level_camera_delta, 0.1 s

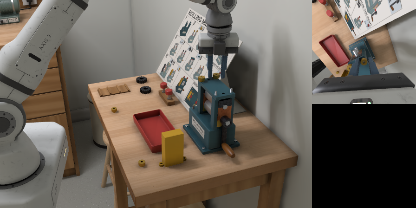R 168 497 1051, 0 100 1, 100 0 -4, 26. Base. Camera 1551, -1 49 87, 100 3 0

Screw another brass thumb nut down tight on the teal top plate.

R500499500499437500500 B500500500
